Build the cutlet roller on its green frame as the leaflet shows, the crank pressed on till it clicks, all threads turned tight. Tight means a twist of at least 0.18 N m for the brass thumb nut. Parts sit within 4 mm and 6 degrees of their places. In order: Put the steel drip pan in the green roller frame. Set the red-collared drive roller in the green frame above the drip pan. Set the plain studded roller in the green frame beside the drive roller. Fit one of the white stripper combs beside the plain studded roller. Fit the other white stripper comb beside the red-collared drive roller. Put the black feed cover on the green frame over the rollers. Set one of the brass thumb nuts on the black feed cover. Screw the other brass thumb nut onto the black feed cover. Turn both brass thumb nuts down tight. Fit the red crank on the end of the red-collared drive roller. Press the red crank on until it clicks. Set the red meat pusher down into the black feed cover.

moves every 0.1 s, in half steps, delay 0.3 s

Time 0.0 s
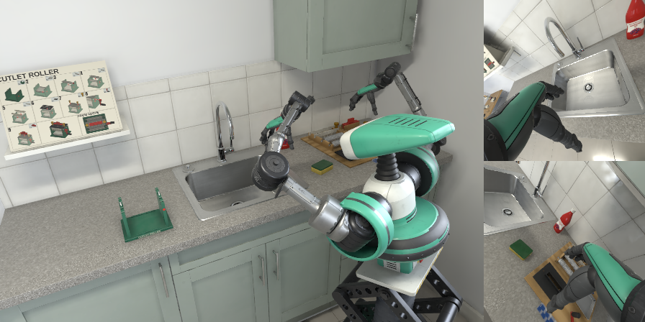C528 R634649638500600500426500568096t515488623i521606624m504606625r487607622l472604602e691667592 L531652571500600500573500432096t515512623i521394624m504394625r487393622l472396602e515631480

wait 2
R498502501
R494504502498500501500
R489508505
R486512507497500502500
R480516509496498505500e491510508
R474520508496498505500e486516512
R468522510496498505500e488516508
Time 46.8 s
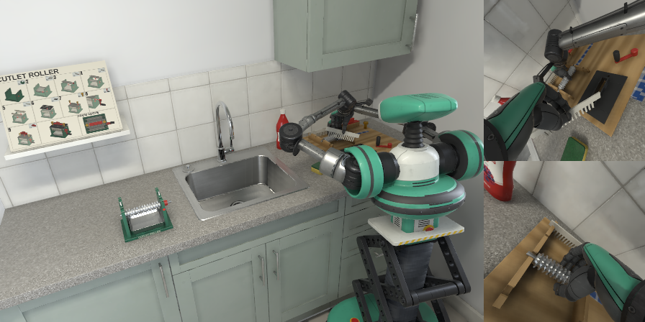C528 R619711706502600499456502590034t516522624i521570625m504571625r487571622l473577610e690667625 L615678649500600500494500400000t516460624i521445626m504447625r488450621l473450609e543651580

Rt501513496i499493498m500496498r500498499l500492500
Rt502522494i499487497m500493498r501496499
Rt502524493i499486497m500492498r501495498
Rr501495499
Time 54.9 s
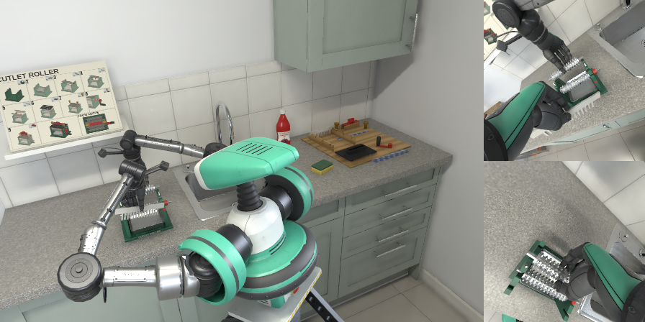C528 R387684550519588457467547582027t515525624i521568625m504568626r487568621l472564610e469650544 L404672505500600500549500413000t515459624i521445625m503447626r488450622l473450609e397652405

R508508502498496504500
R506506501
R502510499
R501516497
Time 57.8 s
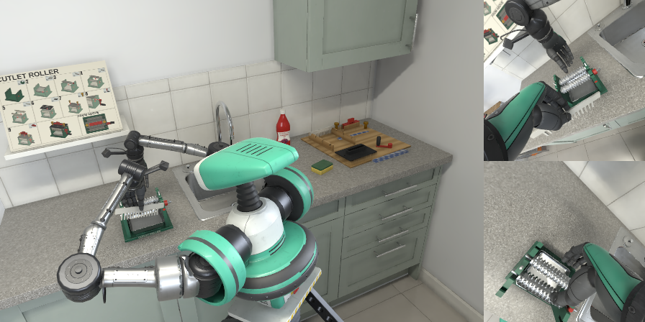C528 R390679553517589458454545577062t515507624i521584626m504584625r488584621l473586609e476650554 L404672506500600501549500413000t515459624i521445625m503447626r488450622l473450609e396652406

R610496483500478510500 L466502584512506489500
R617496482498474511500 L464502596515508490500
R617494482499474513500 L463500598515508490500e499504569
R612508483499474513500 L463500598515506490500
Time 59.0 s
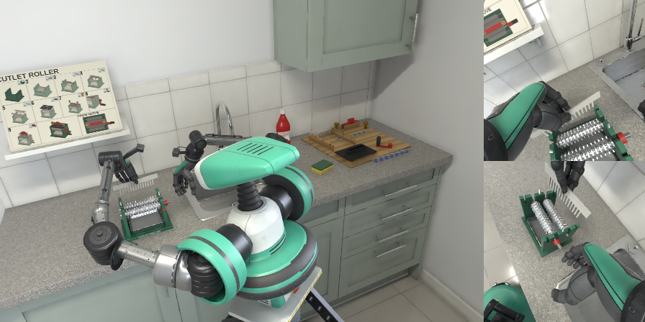C528 R435687548512593465419529551059t515509624i521584626m504584625r488584621l473586609e526662583 L386675555522595521538511408000t515459624i521445625m503447626r488450622l473450609e398660443

hold
hold
hold
hold
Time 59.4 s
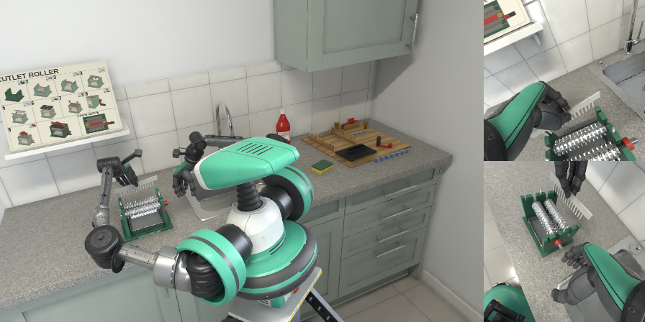C528 R435687547512593465419529551059t515509624i521584626m504584625r488584621l473586609e525662583 L385678556524594524538514409000t515459624i521445625m503447626r488450622l473450609e397661442

R502500499 Lt498477490i500513495m501505498
hold
R501500502
hold
Li498512495r500504498
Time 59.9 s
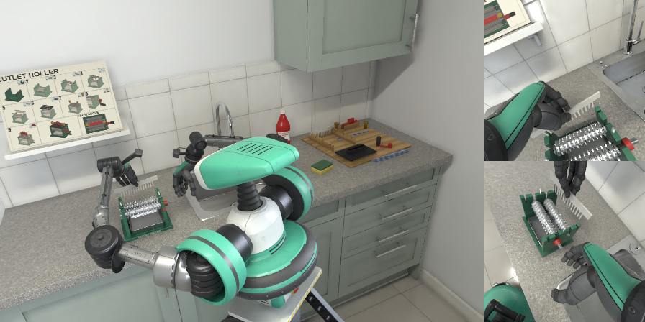C528 R435687547512593465419529551059t515509624i521584626m504584625r488584621l473586609e526662583 L385678556524594524538514409000t515459624i522445625m504447626r488450622l473450609e397661442

L500500500500504500500
L500504500498510501500
L500508500497516499500
L500508500499518498500
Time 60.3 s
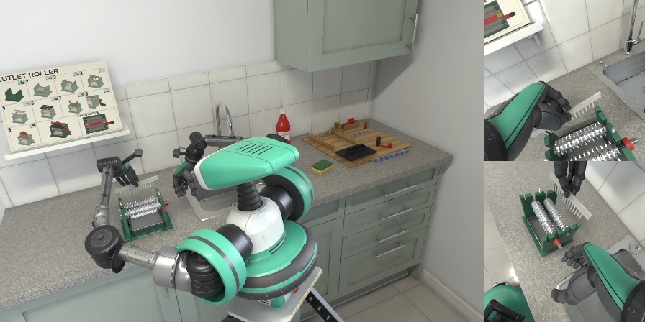C528 R435687548512593465419529551059t515509624i521584626m504584625r488584621l473586609e526662583 L385678556524594524538514409000t515460624i522445625m504447626r487450622l473450609e397662443

L501506502500516500500
L500506500500508500500
L500510500
L499518498
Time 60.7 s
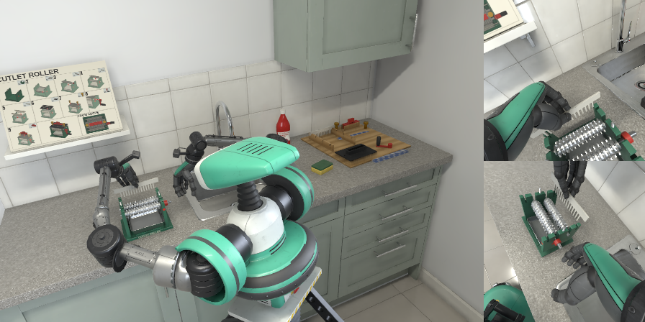C528 R435687548512593465419529551059t515509624i521584626m504584625r488584621l473586609e526662583 L386679556526594520528513405000t515460624i521445625m504447626r487450621l473450609e398663445

L499530498
L499548498
L502556499
L502540499
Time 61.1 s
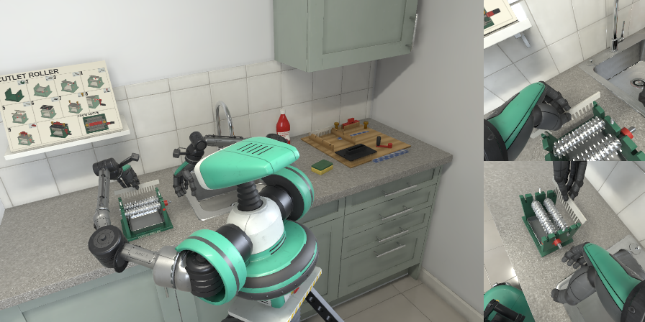C528 R435687548512593465419529551059t515509624i521584626m504584625r488584621l473586609e526662583 L385682556527594520526513404000t515460624i521445625m504447626r487450621l473450609e398665445

L502520499
L500506500
hold
hold
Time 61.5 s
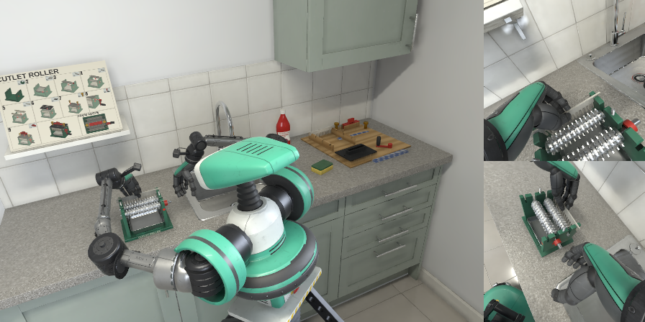C528 R435687548512593465419529551059t515509624i521584626m504584625r488584621l473586609e526662583 L386692556527594520526513404000t515459624i521445625m504447626r487450622l473450609e397670443

Lt499480492i499511496r501503499
L500500500t499492497i500505498m500502499r500501499
Lt500501500i500499500m500499500r500499500
Lt500501500r500499500l500499500
Lt500501500i500498500m500498500r500498500l500497500
Lt499502500i500498500m500497500r500497500l500496500
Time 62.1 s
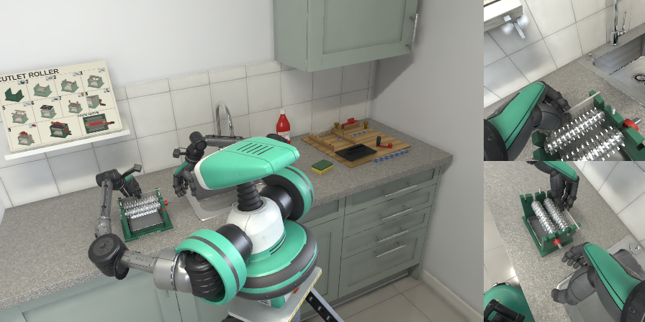C528 R435687548512593465419529551059t515509624i521584626m504584625r488584621l473586609e526662583 L385692556527594520526513404001t515461625i521444625m504446626r487449622l473450609e397670443

Lt499505500i500495500m500495500r500495500l499494500
L500494500t500510500i500490500m500490500r500488500l499487500
L502466499t500514500i500486500m500486500r500484500l499485501e499478503
L510438493t500516500i500483500m500484500r501482500l499482501e499466498
L538436474t500517500i500482500m500483500r501482500l500481501e492470474
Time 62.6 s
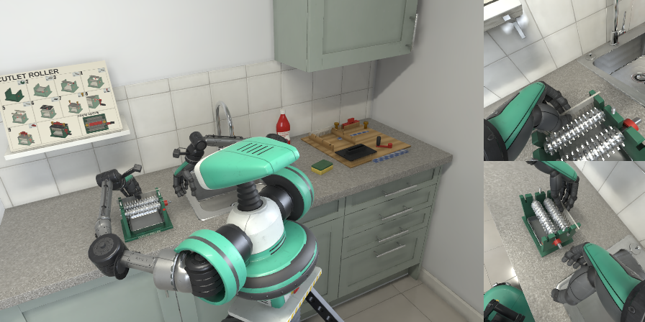C528 R435687548512593465419529551059t515509624i521584626m504584625r488584621l473586609e526662583 L385692556527594520526513404008t514465625i521440625m504442626r487445622l473445609e397670443

L563452454t500514500i500487500m500486500r501486500l500483500e485480447
L567472449i500494500r500490500l501489499
L555486460
L531494478
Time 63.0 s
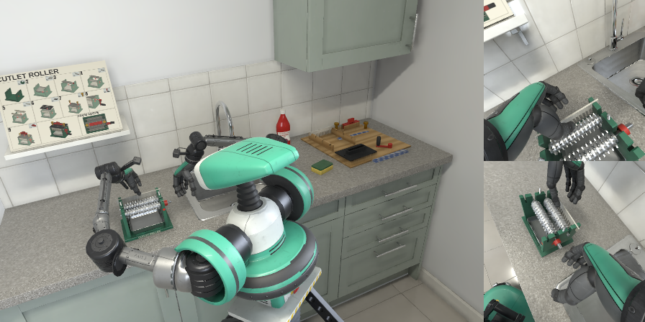C528 R435687548512593465419529551059t515509624i521584626m504584625r488584621l473586609e526662583 L390682553527594520526513404047t515483625i521419625m504422626r488423622l472421610e396664438

hold
hold
hold
B500499500
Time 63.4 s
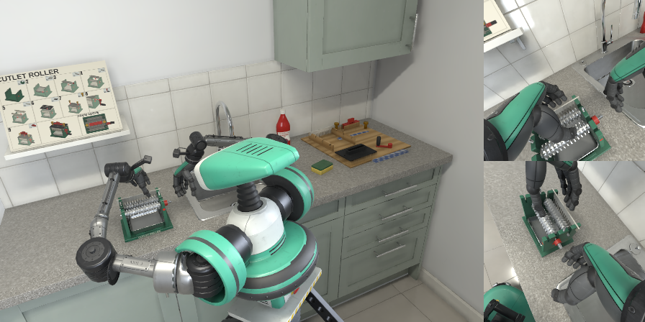C528 R435687547512593465419529551059t515509624i521584626m504584625r488584621l473586609e525662583 L400679546526594520526513404058t515490625i521416625m504417626r487416622l473414609e395664432

B499498500
B498495499
B496491498
B495487498
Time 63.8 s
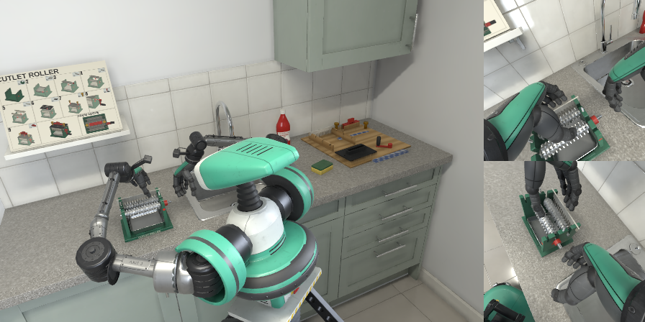C528 R435687548512593465419529551059t515509624i521584626m504584625r488584621l473586609e526662583 L400679546527594520526513404058t515490625i521416625m504417626r487416622l473414609e395664433

B493483497
B492479496
B490476496
B489473496
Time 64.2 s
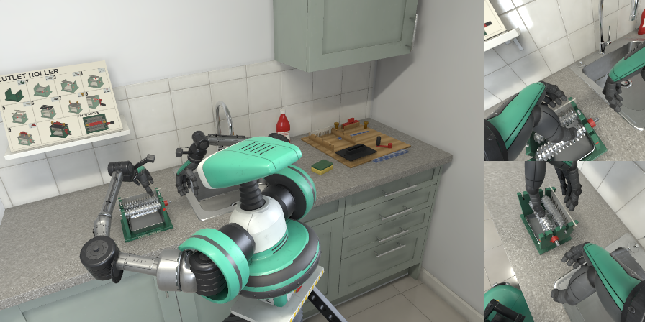C528 R440687550512593465419529551059t515509624i521584626m504584625r488584621l473586609e531662586 L404679549527594520525513404058t515490625i521416625m504417626r487416622l473414609e399664436

B487470495
B486466494
B485463494
B484460493
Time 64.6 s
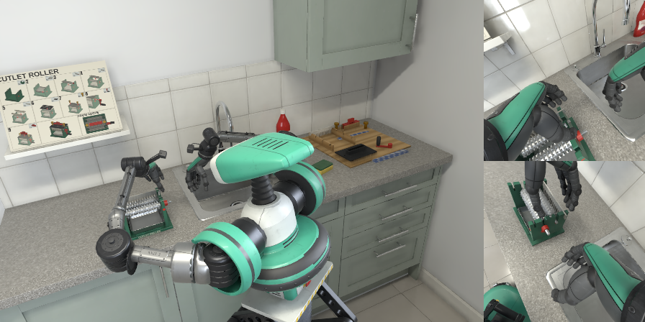C528 R450687557511593465420529552059t515509624i521584626m504584625r488584621l473586609e543662592 L415679556527594519524513404058t515490625i521416625m504417626r487416622l473414609e409664444

B482458493
B481456492
B480454492
B480451492
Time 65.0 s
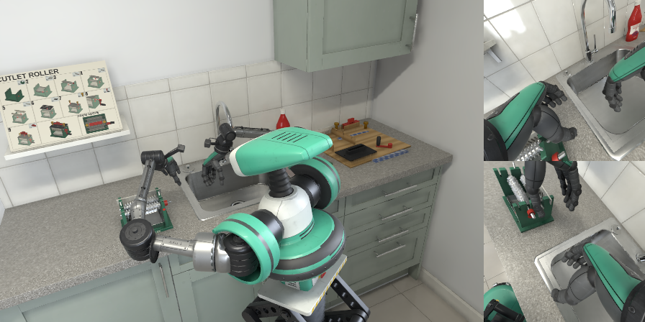C528 R469687569511593465421529554059t515509624i521584626m504584625r488584621l473586609e561662600 L433679569528594519522513403058t515490625i521416625m504417626r487416622l473414609e424664456

B479449492
B479448491
B478447490
B477446491
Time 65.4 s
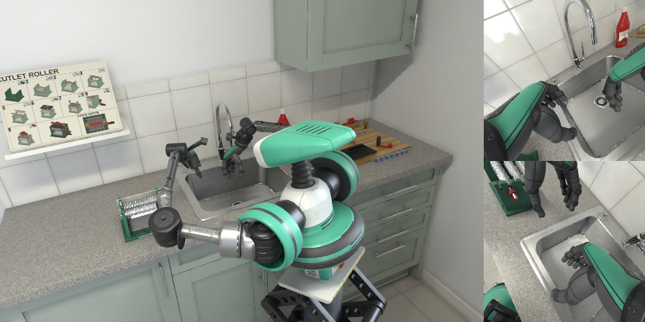C528 R488687579510593465422529555059t515509624i521584626m504584625r488584621l473586609e583662611 L452679580528594518520513403058t515490625i521416625m504417626r487416622l473414609e443664469

B477446491
B477445491
B477445490
R500500500 B477444490
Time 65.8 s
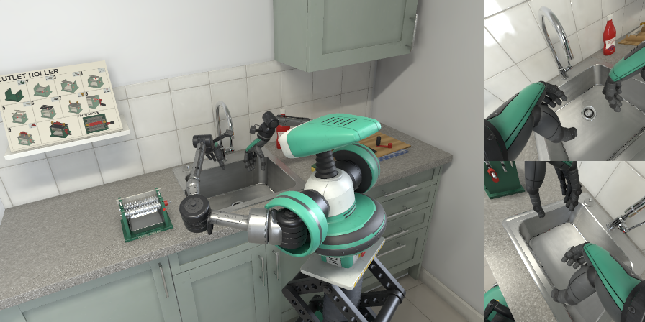C528 R512687593509593464424529558059t515509624i521584626m504584625r488584621l473586609e608662621 L476679594528594517517513402058t515490625i521416625m504417626r487415622l473414609e464664483

B477445490
B477445491
B478447491
B478448491
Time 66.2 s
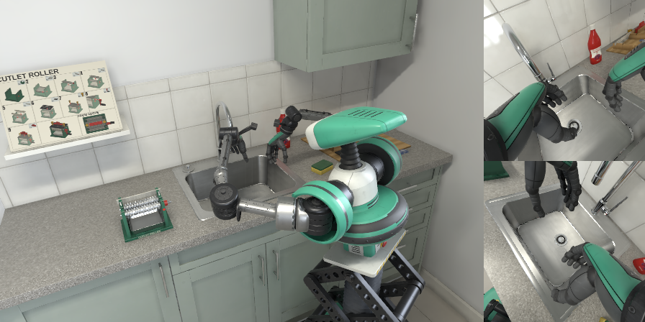C528 R538687606508593464425529560059t515509624i521584626m504584625r488584621l473586609e634662632 L502679609529594516514513402058t515490625i521416625m504417626r487415622l473414609e487664498

B479449491
B479450492
B480453492
B481455492
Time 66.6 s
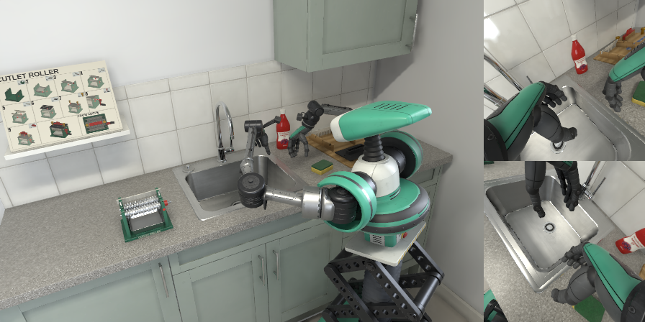C528 R562687618507593464427529562059t515509624i521584626m504584625r488584621l473586609e659662641 L527679621529594516512513402058t515490625i521416625m504417626r487415622l473414609e508664511

B483457493
B484459494
B484462494
B485465494
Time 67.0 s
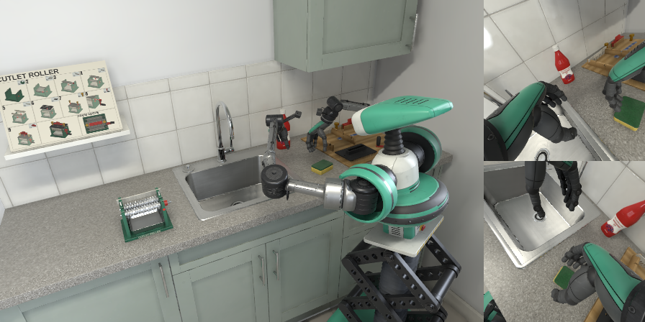C528 R585687628506593464428529563059t515509624i521584626m504584625r488584621l473586609e681662648 L549679632529594515510513401058t515490625i521416625m504417626r487415622l473414609e527664522

B487469494
B488472495
B490475496
B491478496
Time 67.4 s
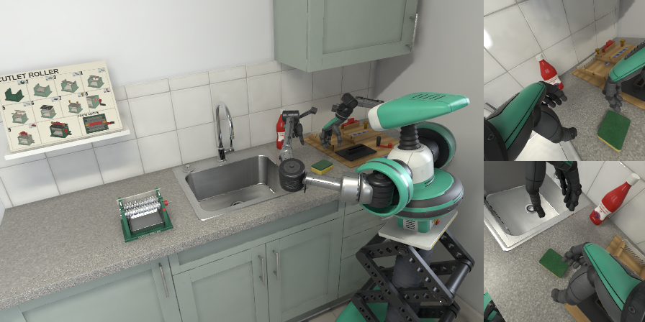C528 R602687635505593463430529565059t515509624i521584626m504584625r488584621l473586609e698662654 L566679640530594514508513401058t515490625i521416625m504417626r487415622l473414609e542664530

B493482497
B494486497
B496489498
B497493499
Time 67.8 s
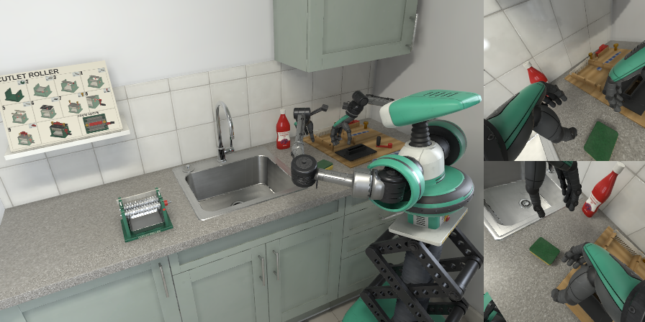C528 R613687640505593463430529566059t515509624i521584626m504584625r488584621l473586609e709662657 L578679645530594514507513401058t515490625i521416625m504417626r487415622l473414609e552664535

hold
hold
hold
R497502527502504503500t500506500i500496499m500495500r500495500l500494500 Lt500495500i500505500m500505500r500505500l500505500
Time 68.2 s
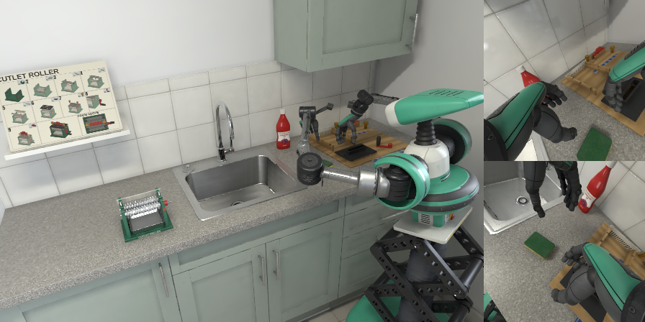C528 R618687642505593463431529566059t515509624i521584626m504584625r488584621l473586609e713662658 L583679647530594514506513401058t515490625i521416625m504417626r487415622l473414609e555664537

R495506559506506505500t500511500i500490499m500490500r500489500l500488500 L500498500t501494499i500503500m500502499
R493508585508510509500t500512500i500488500m500488500r500488500l500487500 Lt500499500m500502500r500502500l500501500
R490510594510512510500t500511500i500489500m500489500r500489500l500494500 L506500501t500497500i500502500m500502500r500502500l500501500
R489512600510512510500t500502500i500499500m501500500r500496500l500497500 L530510508497494499500t501488498i500507499m500505499r500501500
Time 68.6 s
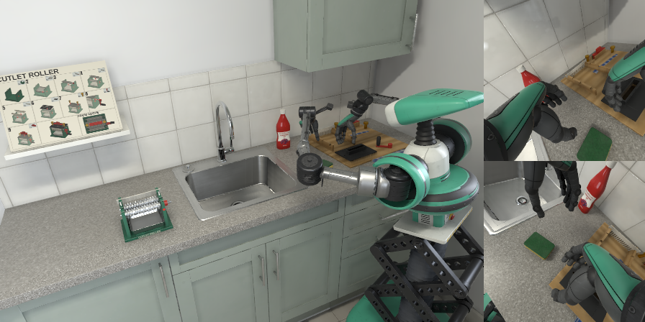C528 R617687645503593464432528567054t515512624i521581625m504581625r488581622l473582609e714663658 L582679647530594514506513401054t515488625i521418625m504419626r487418622l473417609e555664537

R489512600511510509500t500510498i500495499m500498499r500497500l500497500 L559522518496488498500t500497500i500502500m500501500
R490510602512512511500t500501500i500497500m500497500 L584532527494482499500t500503500
R492510601511512512500i500499500m500499500e504502499 L598536532494480499500
R490510602511512512500t500506499i500497500m500498500 L602536534494480499500t500504500
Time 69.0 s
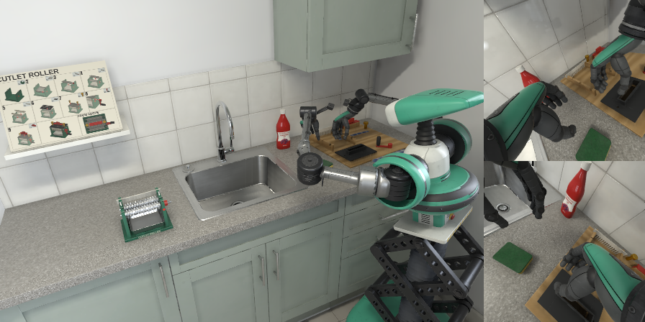C528 R615690665494595470435519574034t515523624i521571625m504572625r488570622l473573609e716665658 L586680648530594514509511401041t515479624i521423625m504422625r488420622l473419609e556663539

R490510602512512511500t500500501i500500501m500499500 L600538533494478499500e537488560
R488510598512512511500t500505499i500497500 L599538531493478497500e544488564
R489510600512512511500t501513497i500492498m500495499 L600538533493478497500e552490564
R487510601512512511500t500498501i500501500m500499501 L600536533494480499500e561490567
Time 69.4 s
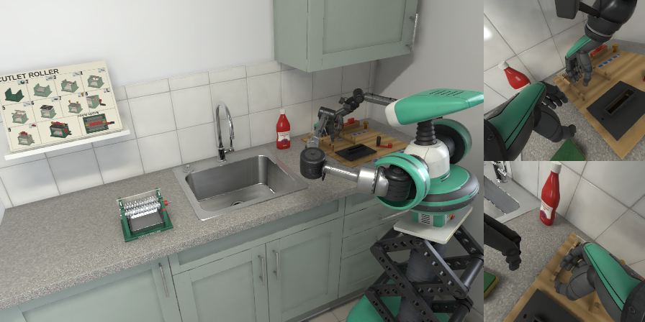C528 R612692687485596478441509580025t515528623i521568625m504569625r488569622l473570609e714666658 L606688655529595514523507403049t515485624i521422625m504421626r488420622l473419609e562662550

R489512600512512511500 L599536531494480499500
R489512600512512511500t499491502i500505501m500502501 L583530525496482498500
R487508597511512512500 L560522519498486497500
R489506578508510509500 L531512510
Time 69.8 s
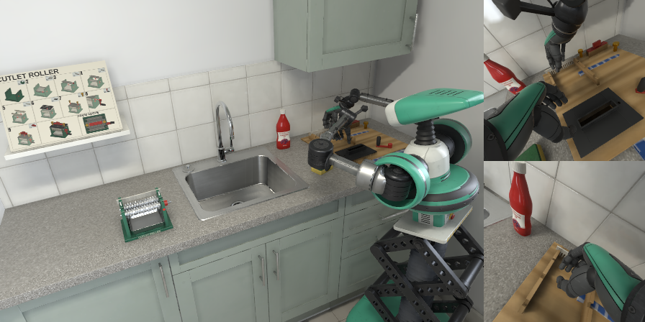C528 R610695709477596487447498585018t516532623i521565625m504566625r488569622l473570609e709668659 L627696662528595513537502407049t515485624i521422625m504421626r488420622l473419609e574660564

R491504557507508507500 L508504502500498500500
R494500531 L501498497
R497500509504502502500 L501498497
hold
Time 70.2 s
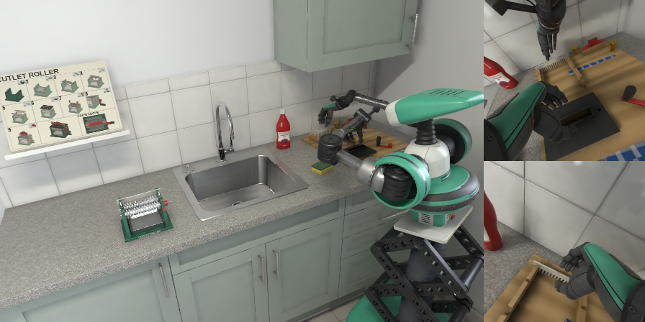C528 R608697727470595495454490588026t515526624i521568625m504568626r488569622l473570609e701669659 L638700665528595514545500411049t515485624i521422625m504421626r488420622l473419609e580661570

hold
hold
hold
R499498498
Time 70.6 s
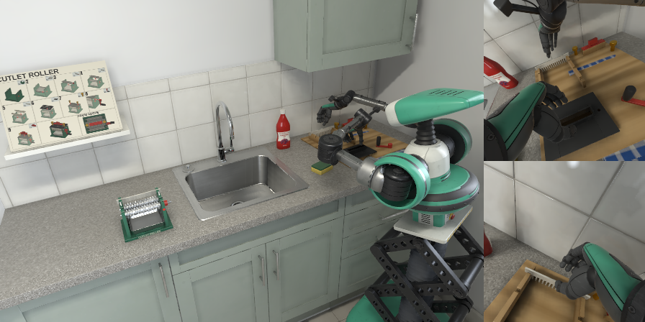C528 R607697730469595497455488589026t515526624i521568625m504568626r488569622l473570609e701669659 L638700665528595514545500411049t515485624i521422625m504421626r488420622l473419609e580661570

R498496497
hold
hold
hold
R504522499t500506500i500495500m500494500r500495500l500495500 L502522499t500495500i500505500m500505500r500505500l500505500
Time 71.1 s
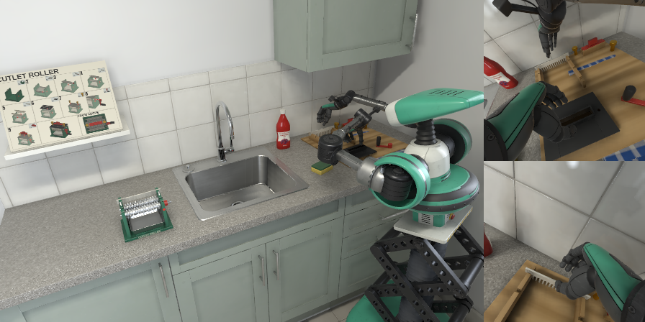C528 R607697729469595497455488589026t515526624i521568625m504568626r488569622l473570609e701669659 L638700665528595514545500411049t515485624i521422625m504421626r488420622l473419609e580661570

R507542500501502502500 L506542498498502501500
R506548501t500506500i500495500m500494500r500495500l500495500 L504548499t500495500i500505500m500505500r500505500
R501538502t500505500i500495500m500494500r500495500l500495500 L503536501t500496500i500505500m500505500r500505500l500505500e502510503
R502528499t500504500i500495500m500494500r500495500l500495500 L500528500t500496500i500505500m500505500r500505500
R501518497t500504500i500495500m500494500r500495500l500495500 L499516498t500496500i500505500m500506500r500505500l500505500
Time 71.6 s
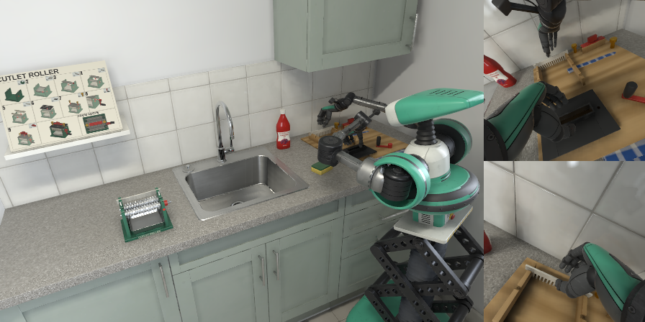C528 R608703730468595498456487589017t515531624i521564625m504563626r488564622l472566609e702672659 L638706665528595513544499410041t515482624i521426625m504425626r488425622l473423609e581664570

Rt500505500i500495500m500494500r500495500l500495500 Lt500496500i500505500m500506500r500505500l500505500
Rt500505500i500495500m500494500r500495500l500495500 L502502499t500496500i500505500m500506500r500505500
Rt500505500i500495500m500498500r500495500l500495500 Lt500496500i500505500m500506500r500505500l500505500
Rt500501500i500496500m500498499r500494500l500495500 Lt500496500i500506500m500506500r500505500l500505500
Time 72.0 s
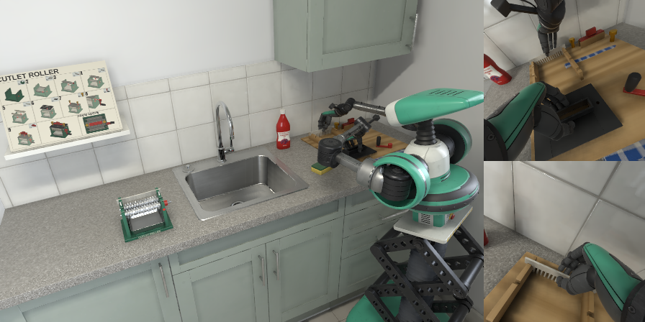C528 R608708730468595498456487589006t515536625i521558625m504556626r488559622l472560609e703674659 L638711665528595513544500410030t515477624i521432625m504431626r488430622l473428609e580665570

R500500500t501510496i499495498m501495497r500493500l500494500 Lt499500500i500506500m500506500r500505500l500505500
Rt502520491i499491495m501492496r500497499l501497500 Lt500494499i500503499m500502499r500507500l500507500
Rt503527488i499488494m501491496r501495498 Lt501483496i499506498m500503498r500504500
Ri499489495r501494497l502498499 Lt502472491i499509496m500504497r500502501
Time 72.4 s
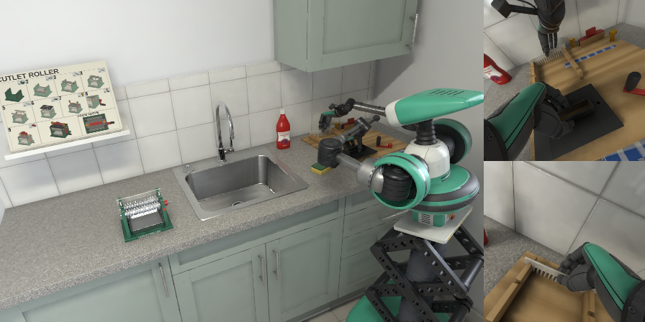C528 R608708730468595498456487589001t515538625i521554626m504554626r487553622l472554609e703674659 L638711665528595513544500410023t515475625i521437626m504437626r488436622l473434609e581665570

Rr501495498 L500502500t503471490i499511496m500505497r500502499
Lt502471490i499513495m501508497r500503499l500502500
R502494499l501498499 L499496498
R502466499 L494470495i500514495r500502499
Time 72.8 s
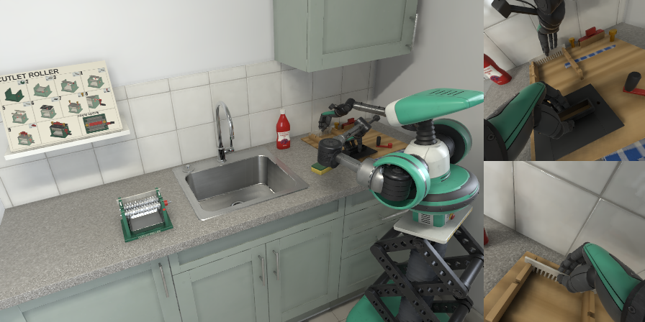C528 R608708730468595498456487589000t515540624i521553625m505553626r487553622l472553610e703674659 L638711665527595513544500410021t516474625i521438625m504438625r488439622l473440609e581665570

R498434494500504500500e497470502 L486442487r500502499l500502499
R488414472500506500500e497464502 L461438461
R477416445500506500500t502524489i500486494e503466501 L436452435t500475492m500507497
R465436422500506500500 L419464422t500473491i499515495e427482426
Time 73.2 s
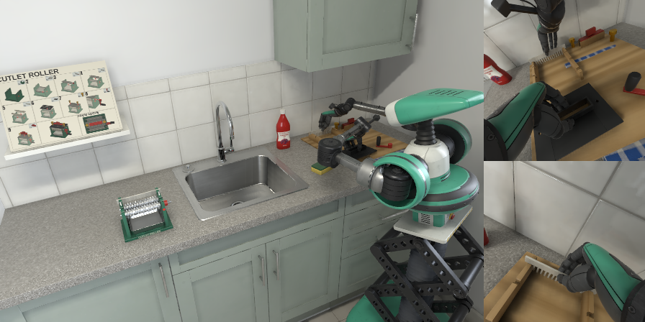C528 R608704730468595498456487589000t516540624i520554625m505553626r487551622l472552609e703671659 L638707665528595513544499410020t516473624i521438625m504438625r487439622l473441610e579663569

R457456406499506498500 L417470422
R455466400499506498500 L419472422500500500500
R455468397500506500500 L419474422
R455466397500504500500 L418472420e450496403
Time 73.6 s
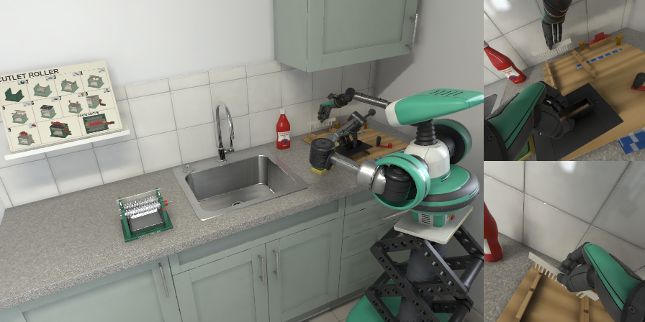C528 R602689718468595500460487591000t516540624i521555625m505552626r488550621l473551609e703665659 L624698652527595514544500410020t517473624i521438625m504439625r487439621l473441609e565659554

R454466398500504500500 L418472420e457496399
R454466398499506498500 L418472420e465498397
R454468398499506498500t500523489m500493496 L417474422t499473491l501500500e474506399
R455464400500504500500 L418470423e482504396
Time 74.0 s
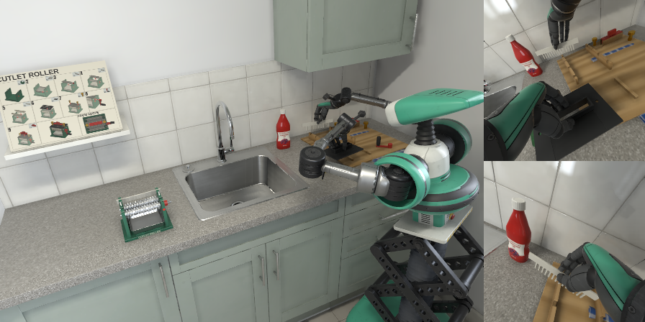C528 R593682697468595502464486592000t516540624i521555625m505552626r488550621l473551609e698662659 L607692636527595514545500411020t517473624i521437626m504439625r487439621l473442609e554659534

R455468400500504500500 L419472422e489506396
R457466399500506500500e440468481 L419472422e497504397
R457468403500506500500e437466476 L420474424
R463472419500504500500 L431476436
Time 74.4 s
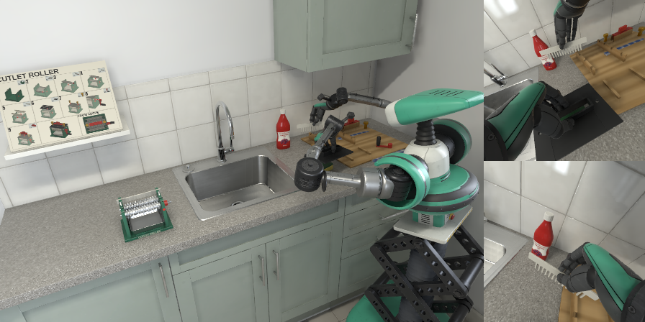C528 R583675675468595503468486594000t516540624i521555625m504552625r488550621l473551609e687658656 L590687620527595514545500411020t516473624i521437626m504438625r487439621l473441609e550660513

R472480439 L450482452
R487488467497502499500 L476492475
L493496493t498473491
R501500502500500500500
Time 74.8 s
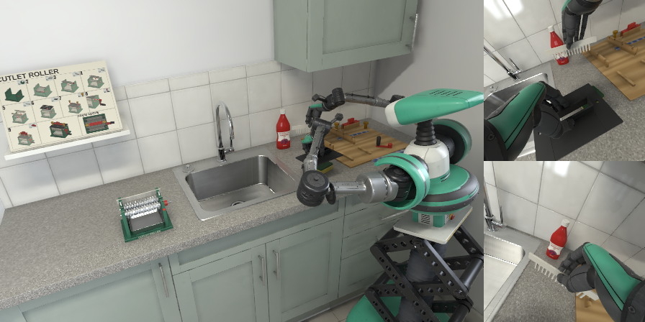C528 R574669656468595504471486595000t516540624i521555625m504552625r488550621l473551609e676652652 L575682605527595514545500410020t516473624i521437626m504438625r487439621l473441609e551662496

hold
hold
hold
B501503501
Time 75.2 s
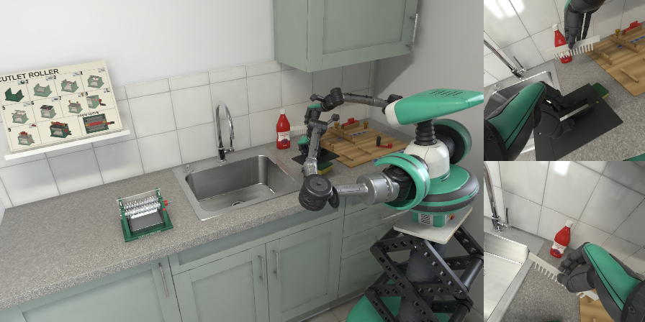C528 R573668654468595504472487595000t516540624i521555625m504552625r488550621l473551609e675652651 L573681603527595513544500410020t516473625i521438626m504438625r487439621l473441609e552662495

B503509502
B506516504
Rt499523490m500494497 B509522505
B512528507
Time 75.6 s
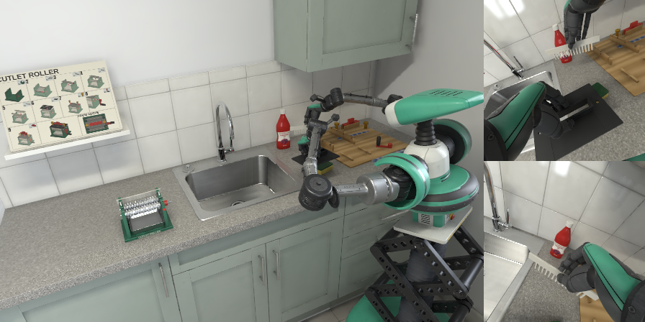C528 R572668653468595504472487595000t516540624i521555625m504552625r488550621l473551609e673652650 L572681602527595513545500411020t515473625i521438626m504438625r487439621l473441609e550662494

B514535509
B515541510
B517545511
R498498497 Lr501502499l499501500 B519550512
